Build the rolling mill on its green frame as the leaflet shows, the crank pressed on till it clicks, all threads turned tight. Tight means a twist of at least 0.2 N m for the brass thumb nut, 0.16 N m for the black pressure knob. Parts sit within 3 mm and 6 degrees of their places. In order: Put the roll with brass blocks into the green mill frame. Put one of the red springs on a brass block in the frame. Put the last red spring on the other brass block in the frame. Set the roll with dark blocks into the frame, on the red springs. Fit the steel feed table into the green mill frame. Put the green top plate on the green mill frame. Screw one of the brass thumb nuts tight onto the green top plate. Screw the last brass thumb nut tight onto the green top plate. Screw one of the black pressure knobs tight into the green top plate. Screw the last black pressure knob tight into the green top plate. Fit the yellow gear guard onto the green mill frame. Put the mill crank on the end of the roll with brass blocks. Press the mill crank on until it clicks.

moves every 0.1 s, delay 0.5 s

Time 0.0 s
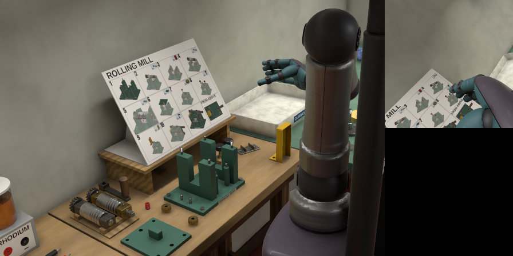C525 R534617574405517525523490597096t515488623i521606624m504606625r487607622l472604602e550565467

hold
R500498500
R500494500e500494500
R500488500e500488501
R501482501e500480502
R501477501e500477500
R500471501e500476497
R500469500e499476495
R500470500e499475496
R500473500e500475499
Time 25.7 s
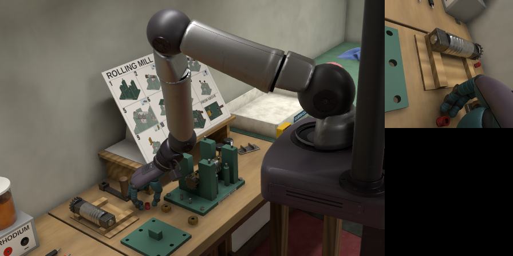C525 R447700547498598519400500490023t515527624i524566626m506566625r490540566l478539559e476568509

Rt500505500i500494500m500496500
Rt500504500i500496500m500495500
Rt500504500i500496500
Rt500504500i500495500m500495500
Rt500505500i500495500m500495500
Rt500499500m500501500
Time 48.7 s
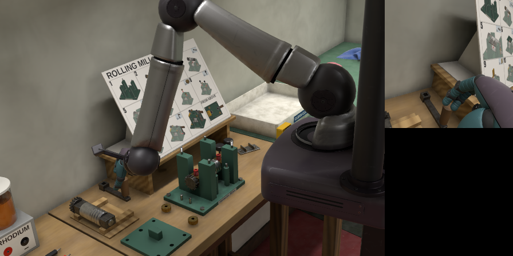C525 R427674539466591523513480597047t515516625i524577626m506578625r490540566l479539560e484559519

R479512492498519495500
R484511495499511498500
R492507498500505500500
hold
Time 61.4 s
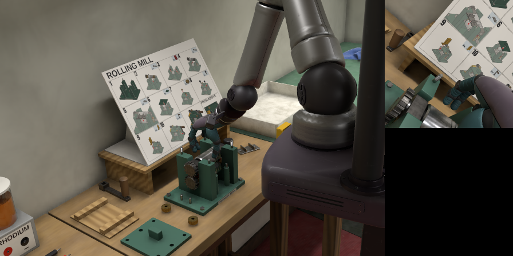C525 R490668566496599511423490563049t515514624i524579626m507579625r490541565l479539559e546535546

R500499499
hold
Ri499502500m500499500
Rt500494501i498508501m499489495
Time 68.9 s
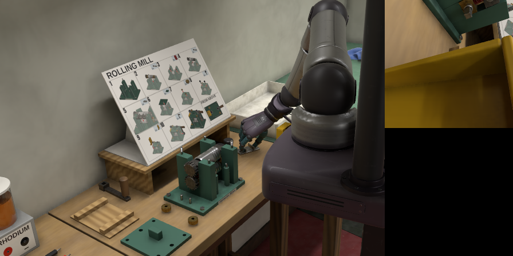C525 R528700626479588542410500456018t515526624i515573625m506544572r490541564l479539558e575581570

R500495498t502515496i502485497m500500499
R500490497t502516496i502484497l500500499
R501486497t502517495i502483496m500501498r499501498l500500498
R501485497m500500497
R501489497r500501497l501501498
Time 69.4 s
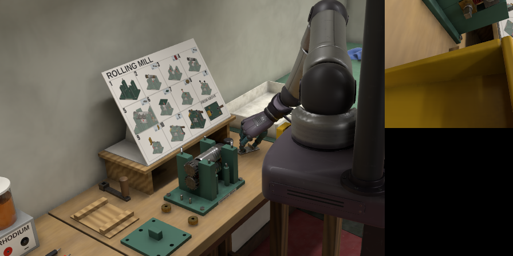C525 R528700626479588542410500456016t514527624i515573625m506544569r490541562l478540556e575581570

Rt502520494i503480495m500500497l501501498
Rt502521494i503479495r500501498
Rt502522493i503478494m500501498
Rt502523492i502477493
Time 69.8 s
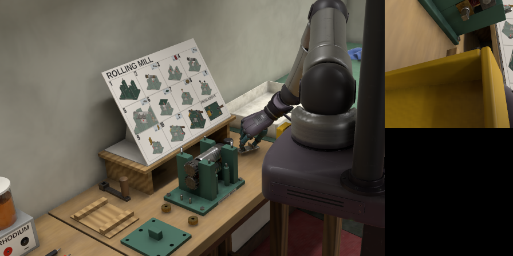C525 R528697625480588542410500456016t515527624i515573625m506544568r490541560l478540554e575577570

R500497497t502524492i502476493m501500500
R501490492t502525491i503475492m500500501
R501480485t502526491i504474492
R501467472t502527490i504473491e511464484
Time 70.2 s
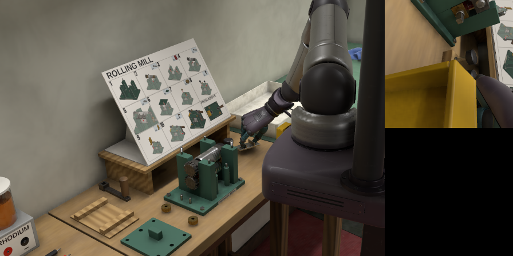C525 R528695625480588542410500456016t515527624i516572625m506544564r490542557l479541552e575576569

R500456461t502528490i504472491e513452476
R498448452t503529489i505471490e512444469
R495444447500498500500t503530489i505470490e507441464
R491443444500496500500t503531488i504469489m500500499
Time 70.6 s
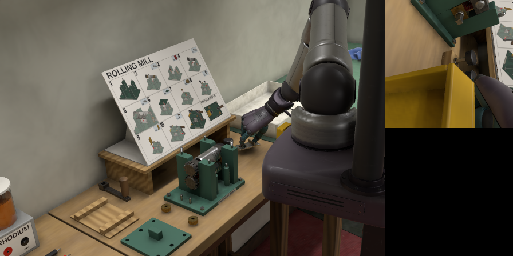C525 R528694624480588542410500456016t515527624i515572625m506545564r490542557l479541552e576573568

R488443444500493500500t503532487i503468488
R485445443499490500500t503533486i504467487
R481447443499488500500t504534486i503466487l500500499e485452456
R475451442499487500500t505535485i503465486m500500499r500501499
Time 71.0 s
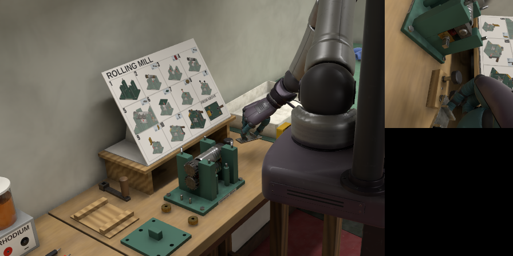C525 R528679611479588542410500456016t515528624i517572625m506545565r490542557l479541552e580554558

R470457442499486501500
R463475442500486501500t511534485i497465485
R459496445500486500500e486491491
R463527456500487500500t510536484i503465486l500501500e496515523
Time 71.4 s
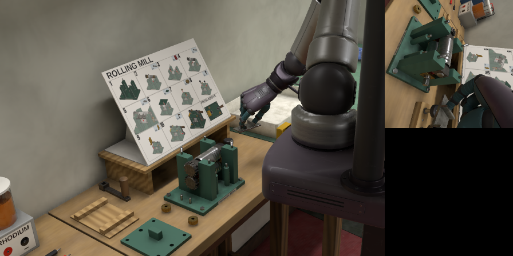C525 R524659591476588541414501448015t514528624i520572625m506545564r490542557l479541552e577535543

R471550470499487500500e503537549
R482563484499490501500t503536484
R490563492500492501500
R496551495500495500500
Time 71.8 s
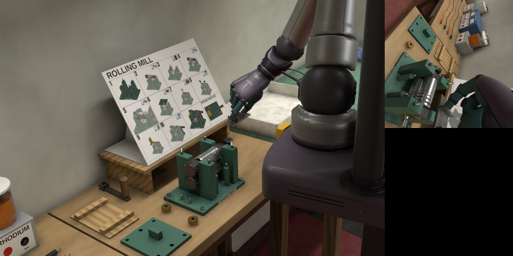C525 R513647571470588536424500435015t514527624i516571625m506545563r490543556l478541551e571525532

R498536496500497500500
R499519497500498500500t501536484r500500499
R500508498
hold
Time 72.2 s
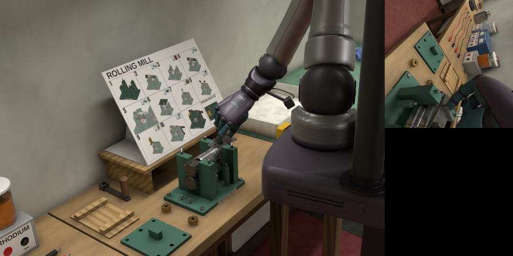C525 R503663561465588531434500425015t519527624i516572625m506545563r490543556l478542551e572540550

hold
hold
R501500499503499501500
R501501499506498503500
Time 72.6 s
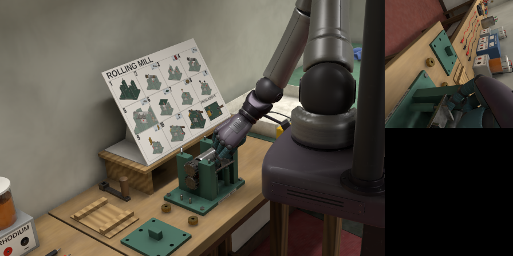C525 R502676560464588530437500423016t518527624i516571625m506545563r490543556l478542551e572549557

R502502499507498504500
R502502500507498504500
R502504500e517512502
R501506499503499501500t501536484
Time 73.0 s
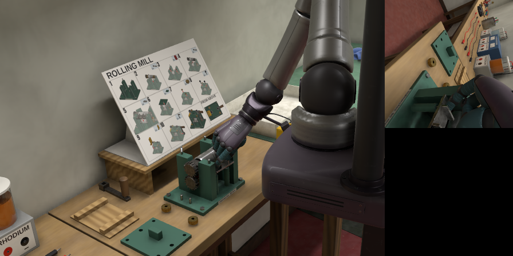C525 R503676560463588530437500422016t517527624i516571625m506545563r490543556l478542551e572549557

R501507499
R500507499
R500505499
hold
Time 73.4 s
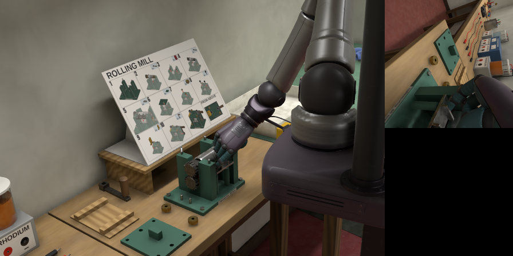C525 R503677560459584535439503421015t517528624i516572625m506545563r490543556l478542551e579553558

hold
hold
Rt502527490i502473491
Rt501510498i501490498
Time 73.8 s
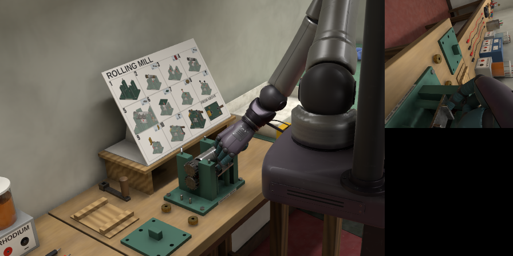C525 R503679560458583536439504421015t515528624i517572625m506545563r490543556l478542551e581556559

Rt500499500i501501500
Rt500497500i502503500
Rt500497500i501503500
hold
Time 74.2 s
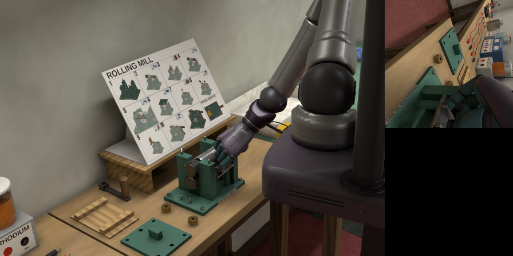C525 R503680560458583536439504421015t515528624i516572625m506545563r490543556l478542551e581557559

R500499499i500502500
R504495495t499498500
R508489492499500499500t499498500i499502501
R510480490497500497500t499495500i499500501m500499503r500499502l500499501
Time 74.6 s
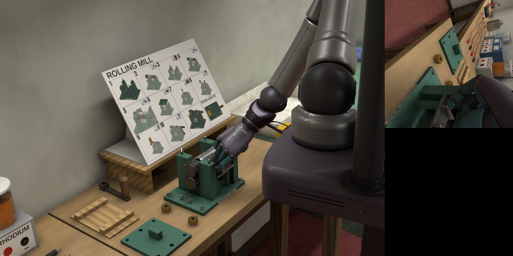C525 R503680560458583536439504421018t516526624i517574625m506545563r490543556l478542551e581556559

R508473492495500494500t500496500i499497500m500500506r500497503l501498505
R502468495491500490500m500500506r500499505l500499503
R496465499488500487500m500500506r500499503l501499505e442451471
R494469502489500487500t500501500i499499500m500499505r500501504l500499504
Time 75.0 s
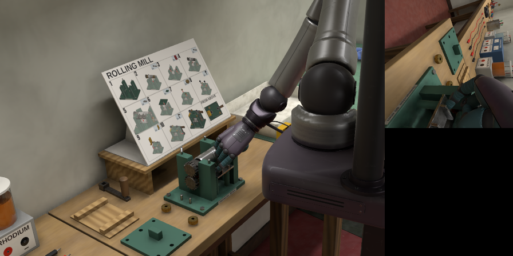C525 R504679560458583536439504421021t515524624i517576625m506545563r490543556l478542551e581555558

R495476501491500490500t500501500m500499504r500500504
R498486501495500494500l500499502
hold
Rr500500502l501500501
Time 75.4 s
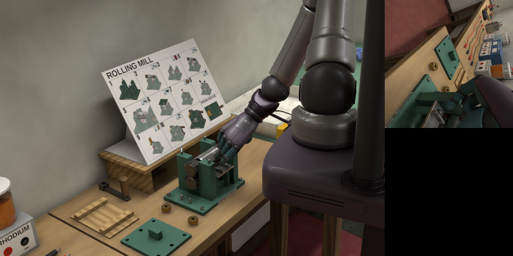C525 R506670557465589530440503420024t515520624i516574625m506544569r490541560l478541555e568539550

R501500499m500501501
Rr500499501
Rr500499501
hold
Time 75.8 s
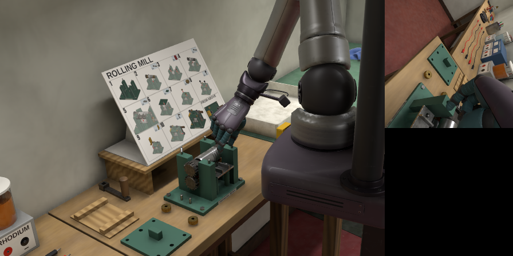C525 R505662557476595521440502420023t515521624i515573625m506543573r490541564l478539559e558532544

hold
R501500499
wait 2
R498498491499502499500t500495500i500504500
R494497481499505499500
R487500468498513499500
R482505461498519498500e508500500
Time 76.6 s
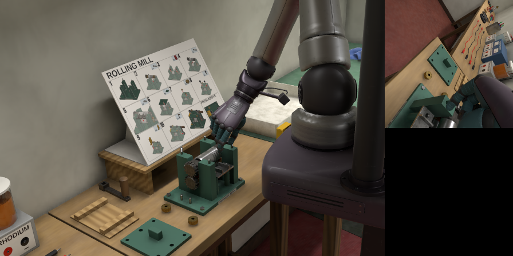C525 R505662557476595521440503420023t515521624i515573625m506544574r490540566l479539559e558532544

R484508465497520498500
R487507473497517498500
R489506481497514499500
R489505483498513499500
R490507483498513499500
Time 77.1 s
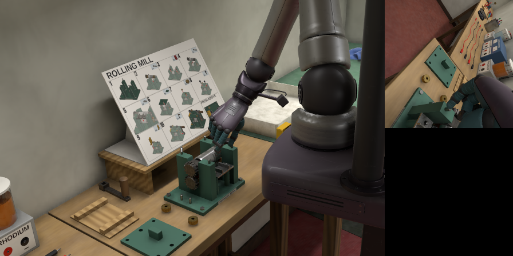C525 R502662550479595521433502426029t515516624i515577625m506544574r490540566l479539559e558531543

R491507482498512498500e564559534
R491506482497512498500e578586538
R487505483497515499500e571605536
R481506482497522500500e541608532
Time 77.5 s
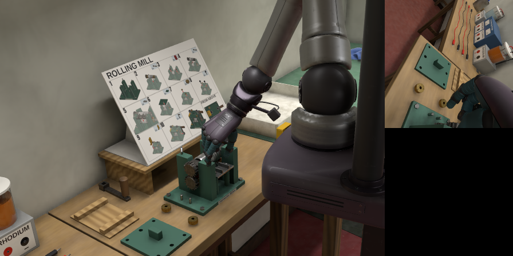C525 R498665541486597522419502441030t515516624i515577625m506544574r490540566l479539559e564535547

R476509479496527500500e507594530
R472511477496529500500e476580528
R467514473494533500500e452580528
R459518469493540501500e428592524
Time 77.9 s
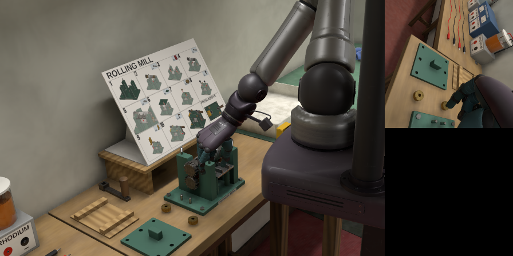C525 R494668535492598520411502454030t515516624i515577625m506544574r490540566l479539559e586561560

R452522467492545502500
R447526467492547502500
R447527469492544503500e397569487
R452527474494537503500e406537483
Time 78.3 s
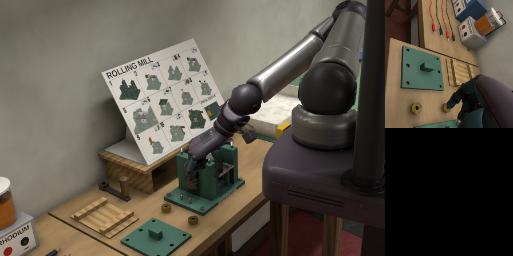C525 R487671527498599517402501483030t515516624i515577625m506544574r490540566l479539559e583592570

R460524481496527503500e424513483
R471520488498517502500e448503487
R482515493499509501500e468498492
R492509497e483496496
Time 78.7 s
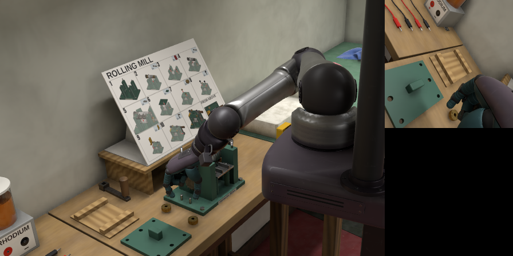C525 R470679516502600506406500535030t515516624i515577625m506544574r490540566l479539559e551623571

R497504499
hold
hold
R501499500
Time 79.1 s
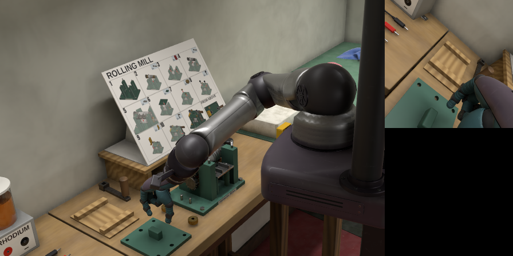C525 R456687509500600500422500562030t515516624i515577625m506544574r490540566l479539559e530627566

hold
hold
R501499500
R501498501
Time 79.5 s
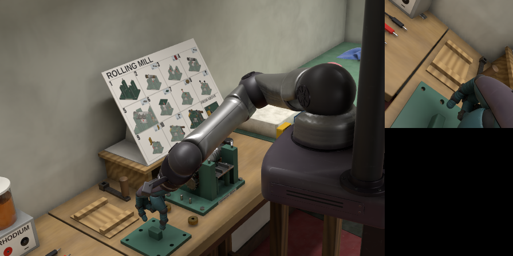C525 R455689509500600500423500563030t515516624i515577625m506544574r490540566l479539559e528626566

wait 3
R501508499
R502516499
R502521499e496501498
R502520500e492494499
R501517500e492493499
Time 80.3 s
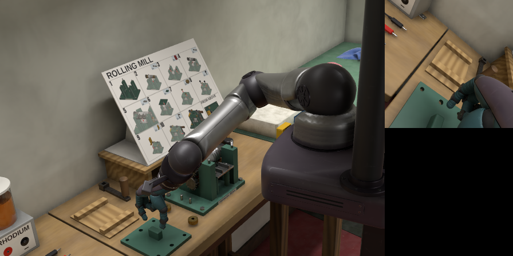C525 R455688509500600500423500563030t515516624i515577625m506544574r490540566l479539559e528625566

R501514500
R501509500
hold
R501501500
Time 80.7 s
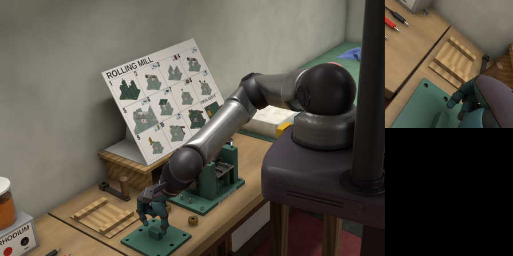C525 R455695509500600500423500563030t515516624i515577625m506544574r490540566l479539559e527626566

hold
hold
Rt500506500i500495500
hold
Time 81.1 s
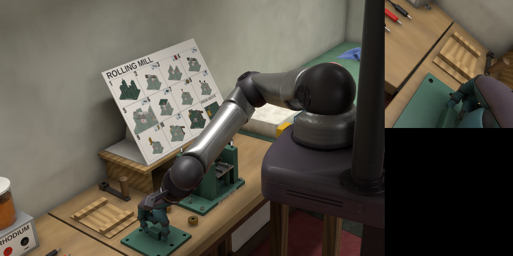C525 R455698509500600500423500563030t515516624i515577625m506544574r490540566l479539559e526625565

Ri500495500
Rt500504500i500495500
Ri500495500
Rt500499500i500494500
Rt500498500i500494500
Rt500508499i501492498r500500499
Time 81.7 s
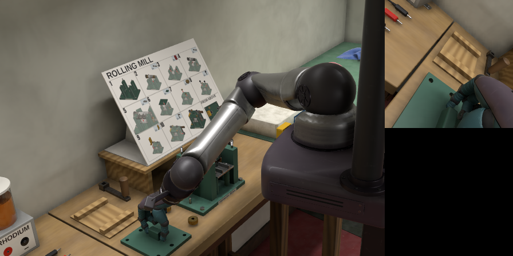C525 R455698509500600500423500563023t515521624i515573625m506544574r490540566l479539559e526625565

Rt502523494i503478493m500500497r500500497l500500498
Rt503535488i505467486
Rt504537486i506464484m500500497r500500497l501500497
Rm500500497r500500497
Ri504464483m500500497l501501498
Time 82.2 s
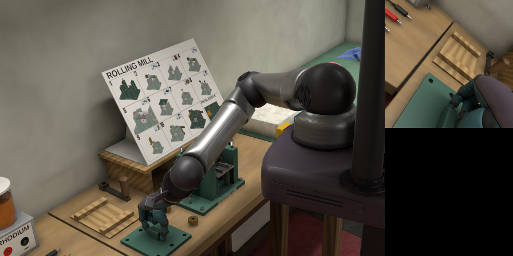C525 R455698509500600500423500563020t515521624i515569626m506544574r490540566l479539559e526625565

Rt503536486m500500497r500500497l500500498
Rm500500497l500500498
Rm500500497r500500497l500500498
R501497500
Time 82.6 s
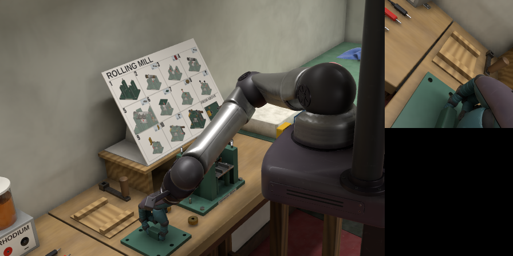C525 R455698509500600500423500563017t516524624i516568625m506544571r490540562l479539556e526625565

R501494500m500500497r499501498l500501498
R501490500
R501486500
R501483500m500501498r500501499l500501499
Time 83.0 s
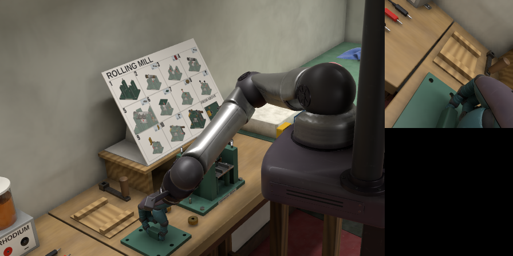C525 R455698509500600500423500563017t515524624i515568625m506544567r491540559l479540554e526625565

R501483499
R501482499
R500486500r500501499
R500490500
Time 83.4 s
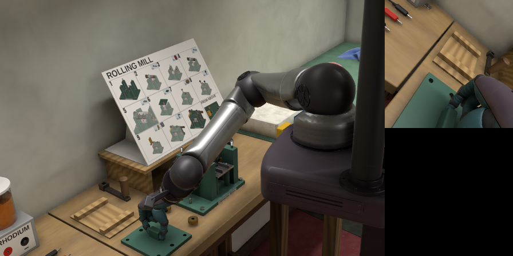C525 R455697509501600500423501563017t515524624i515568625m506544564r490541557l479541552e526624566

hold
hold
R503486500500502501500
R505475502500505501500
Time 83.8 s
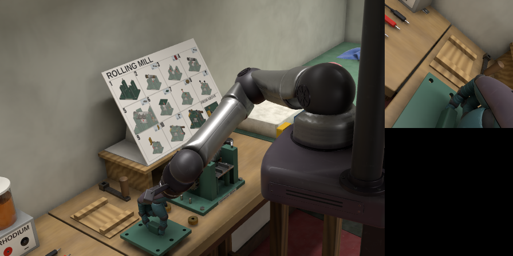C525 R455693509500600500423500563018t515524624i515568625m506545562r490542557l478541551e526622566

R510461505500511500500
R516453508500517500500e494475503
R524450513500524500500e491457505
R530451519500528500500e492439505
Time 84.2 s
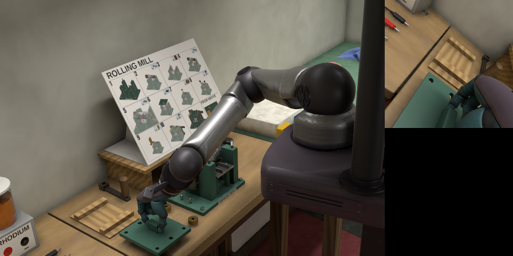C525 R455692509500600500423500564018t515524624i515568625m506545562r490542556l478542551e526622566

R535455526500532499500
R537459531500534499500
R538466536500536499500e514425501
R536471539500537499500e515410496
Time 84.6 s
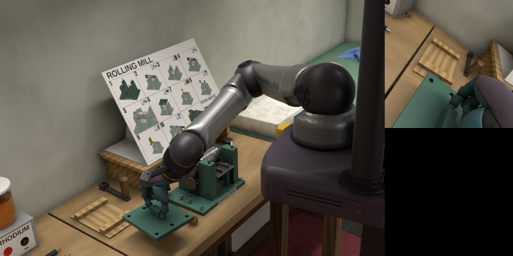C525 R460679512500600499436500576018t515524624i515568625m506545562r490542556l478542551e524614568

R534474543501538499500e518409491
R533476546500538500500e531442494
R531480549500537500500e535459495
R528482552500536500500e537465495
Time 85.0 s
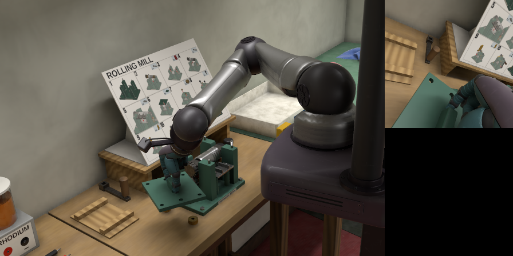C525 R471666521500600499469501595018t515524624i515568625m506545562r490542556l478542551e528598570

R525485554500535499500
R521486555500532500500
R518490554500528500500e529495500
R514493551500523500500e523501501
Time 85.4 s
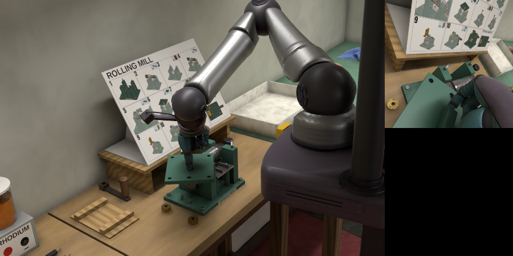C525 R482659537499600499513501599018t515524624i515568625m506545562r490542556l478542551e537573569

R510498541500516500500
R505501529500509500500
R502500515
R501498506
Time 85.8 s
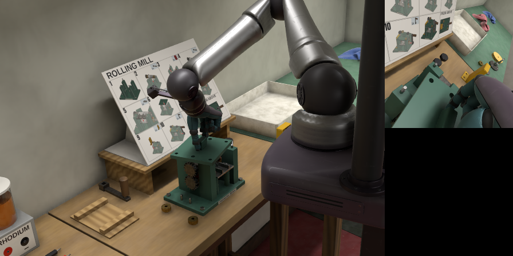C525 R489655556499600499550501586018t515524624i515568625m506545562r490542556l478542551e549566568

hold
R501496499501500500500
hold
hold
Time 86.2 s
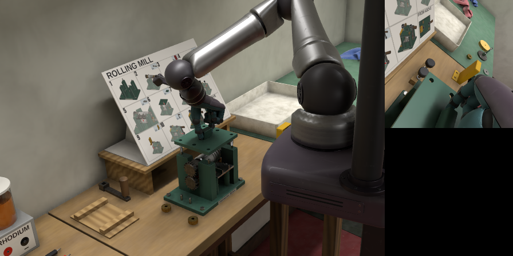C525 R491656568499600499563501578018t515524624i515568625m506545562r490542556l478542551e553568569

R500498499
R500500500t504537485i506465484r500501500
R500502500
R500502500499500500500
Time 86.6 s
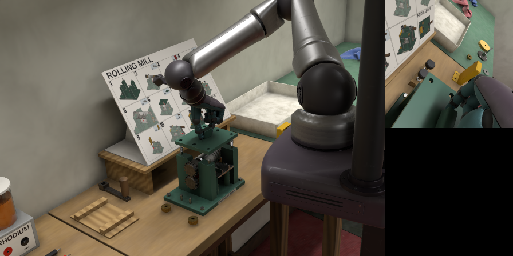C525 R492657569500600499563501578018t515524624i515568625m506545562r490542556l478542551e553568569

R501502499
R501502499
R501502499
R500502499
